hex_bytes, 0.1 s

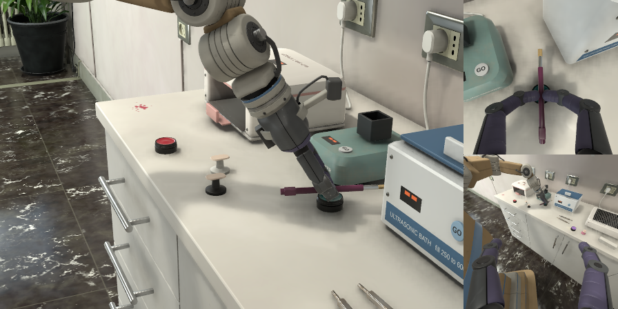R -238 132 312, 46 50 73, 84 1 -54, 126, tips 0 -74 146, 0 74 147. L 133 402 819, 55 83 3, 5 0 -100, 3, tips 0 11 130, 0 -9 131. Camera 1286, 0 39 92, 100 0 0

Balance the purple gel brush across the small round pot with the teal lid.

8008008008008008000008008008008008008007F3801814800800800FFF800800800800800800
